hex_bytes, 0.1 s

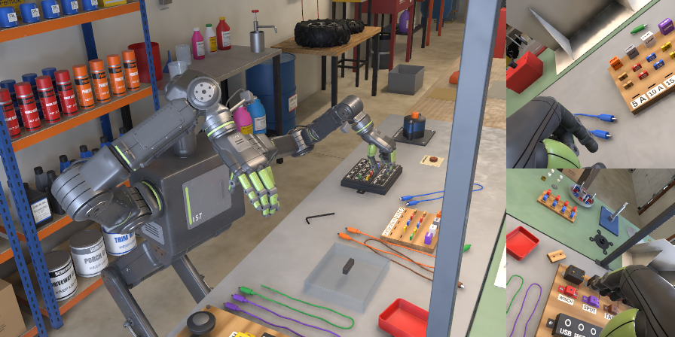R -28 491 884, 0 100 0, 72 0 -70, 96, tips 15 -12 123, 21 106 124, 4 106 125, -13 107 122, -28 104 102. L 365 717 1422, 4 100 -1, -89 4 46, 4, tips 15 -33 124, 16 -61 125, 6 -43 73, -10 -40 65, -21 -39 58. Base. Camera 1676, -2 44 90, 100 5 0

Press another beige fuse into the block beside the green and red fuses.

8008008008008008000008008008008008008008008008008008008008008008008A170A80A7FD80A80FF35800800800800800800800800800800800800800800800800800800
